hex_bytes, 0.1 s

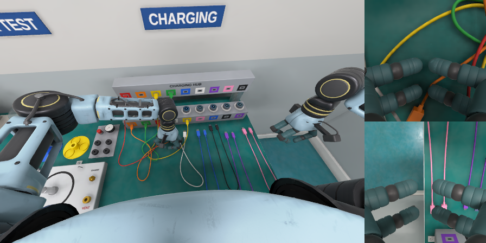R 380 413 187, 2 98 -20, -99 0 -10, 14, tips 19 -15 109, 19 15 109, -19 15 109, -19 -15 109. L -66 552 213, -6 97 -24, -98 0 22, 5, tips 19 11 109, 19 -11 109, -19 -11 109, -19 11 109. Base. Head -6 57. Camera 1332, 0 84 54, 100 0 0

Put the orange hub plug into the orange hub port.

800800800800800800DF78008008008008008008008008008008008007FE80C8017EC800843F44800800800800800800800800800800800800800800800800800
